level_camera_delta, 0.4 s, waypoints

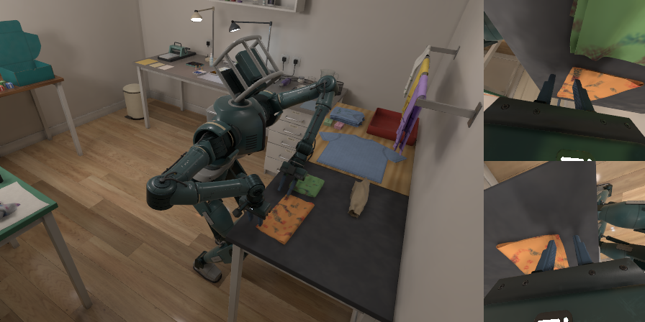R 105 804 769, 13 98 17, -82 1 57, 34. L 242 803 955, -37 77 -51, 82 2 -57, 34. Base. Camera 1592, 4 57 82, 100 -6 0

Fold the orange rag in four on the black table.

R494474503500500500500 L494475504500500500500 B500500500
